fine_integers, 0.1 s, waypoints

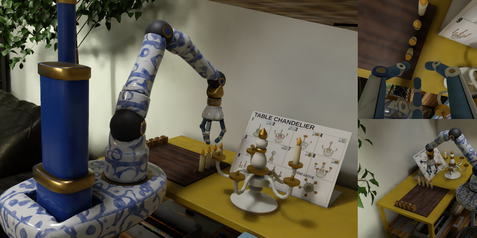R 506 -15 160, 0 0 -100, -21 -98 0, 38, tips 0 -27 146, 23 14 146, -23 14 147. Base. Camera -631 -772 582, 75 62 -25, 65 -76 7
50637,-1514,15967,-31231,3285,12,3778,0,-2657,14634,2329,1362,14649,-2338,1374,14691,0,0,0

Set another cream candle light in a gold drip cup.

50442,1426,12958,-31293,2218,51,3791,0,-2666,14633,2343,1360,14644,-2352,1371,14686,2,23,-1
